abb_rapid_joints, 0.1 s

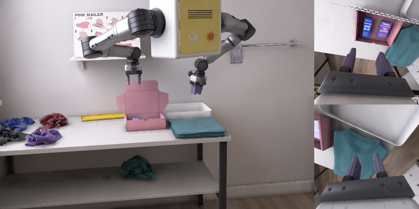R joints 64 81 -112 123 50 -45 60, 316 -389 194, 17 10 -98, -3 -99 -11, 34. L joints 73 11 -94 90 73 -83 48, 480 -35 282, 0 0 -100, -53 -85 0, 51. Torso joints 556. Base. Camera -1221 1207 591, 75 -63 -21, -64 -76 -3
T_ROB_R: MoveAbsJ [64.5,80.6,-111.6,122.9,50.3,-44.8,60.0], vmax, fine, tool0;
T_ROB_R: g_MoveTo 34.3;
T_ROB_L: MoveAbsJ [73.2,11.3,-94.1,90.1,73.3,-82.8,48.5], vmax, fine, tool0;
T_ROB_L: g_MoveTo 51.4;
Set_torso [555.8];
Set_base [0.0,0.0,0.0];

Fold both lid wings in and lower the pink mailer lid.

T_ROB_R: MoveAbsJ [64.9,80.0,-111.5,122.9,50.7,-44.9,57.7], vmax, fine, tool0;
T_ROB_L: MoveAbsJ [73.2,12.0,-94.0,89.8,73.5,-81.6,43.5], vmax, fine, tool0;
T_ROB_L: g_MoveTo 48.4;
